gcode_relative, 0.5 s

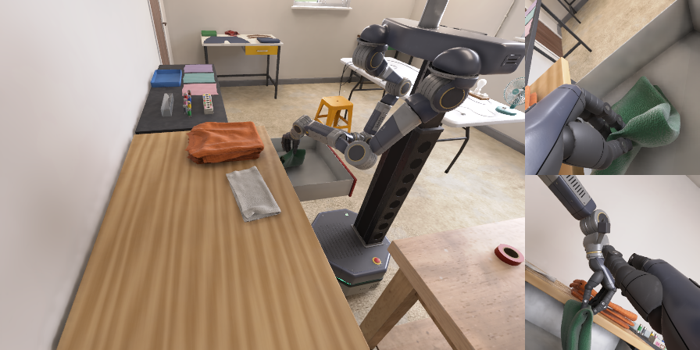R 179 -193 832, 88 6 -47, 47 3 88, 0, tips 64 96 80, 23 85 106, 5 84 111, -14 84 107, -36 115 94. L 374 -209 805, 0 0 -100, 0 100 0, 4, tips 24 -35 125, 27 -56 127, 5 -53 126, -13 -47 121, -28 -50 109. Base. Camera 790 821 1507, -19 -76 -62, -98 22 4

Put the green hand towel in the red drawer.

T2 G91 G1 X-0.4 Y46.4 Z-36.5 A0.0 B0.0 C0.0 S0.4
